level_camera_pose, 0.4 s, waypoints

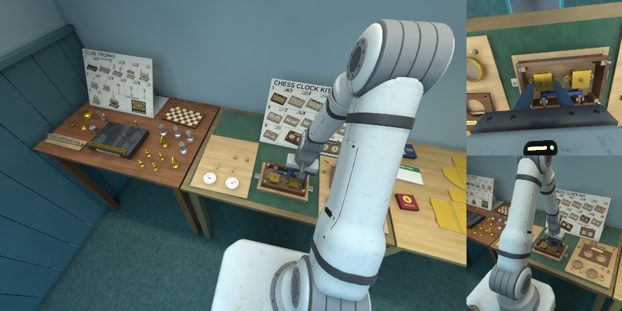R 253 705 429, 0 100 -1, -96 0 27, 44. Base. Camera 764, 0 79 61, 100 0 0
R563676357500600499404500527044 B500500500

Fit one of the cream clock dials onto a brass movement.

R546668357500600500407500536044
